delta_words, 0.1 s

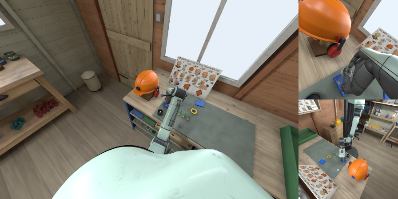R 155 680 540, -9 100 2, 9 -1 100, 18, tips 23 30 129, 23 81 131, 8 53 78, -14 50 70. Base. Head -36 52. Camera 780, 0 78 62, 100 0 0

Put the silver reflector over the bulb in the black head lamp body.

R left 29 up 2 near 47 tipnear 1 ccw 10 tipleft 1 close 15t500503499i500496499m500501499r500501499 B500500500 E501500
